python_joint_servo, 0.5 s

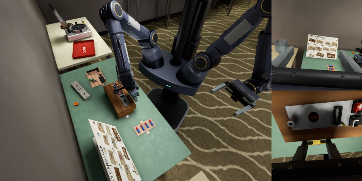R joints -4 47 12 111 -33 42 -113, 375 -85 64, -19 7 -98, -40 -92 1, 43. L joints 70 2 -3 132 75 87 31, 326 354 325, 88 -46 -7, -46 -89 6, 110. Torso joints 436. Base. Camera 805 263 783, -51 -40 -76, -60 80 -1
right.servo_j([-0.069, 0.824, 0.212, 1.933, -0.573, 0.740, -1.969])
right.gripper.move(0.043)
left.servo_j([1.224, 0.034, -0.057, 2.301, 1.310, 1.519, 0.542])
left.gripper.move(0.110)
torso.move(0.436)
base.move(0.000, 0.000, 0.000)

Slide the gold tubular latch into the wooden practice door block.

right.servo_j([-0.064, 0.828, 0.213, 1.925, -0.572, 0.743, -1.975])
right.gripper.move(0.054)
